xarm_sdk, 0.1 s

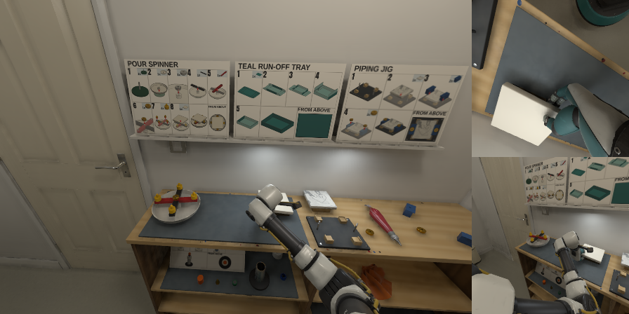R 473 -565 60, 62 -69 -38, -21 32 -92, 11, tips 16 38 122, 23 65 124, 6 64 125, -9 40 58, -21 40 52. Base. Head -38 24. Camera 84 -62 618, 71 -55 -44, -61 -79 2
arm.set_servo_cartesian([473.2, -564.6, 60.1, -112.3, 3.1, -139.5])
arm.set_gripper_position(98)
arm.move_thumb(16.1, 38.2, 122.2)
arm.move_index(22.8, 64.9, 123.9)
arm.move_middle(5.6, 63.8, 124.8)
arm.move_ring(-9.4, 40.4, 57.7)
arm.move_little(-21.2, 39.7, 52.4)
base.move(0.0, 0.0, 0.0)
head.move(-37.5, 24.0)

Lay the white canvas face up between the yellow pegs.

arm.set_servo_cartesian([470.1, -561.5, 76.2, -108.2, 4.0, -139.3])
arm.set_gripper_position(0)
arm.move_thumb(18.3, 59.9, 112.7)
arm.move_index(22.1, 55.8, 120.9)
arm.move_middle(5.3, 48.5, 117.6)
arm.move_ring(-9.9, 41.2, 56.6)
arm.move_little(-21.0, 40.2, 52.2)
base.move(-0.1, 0.0, 0.0)
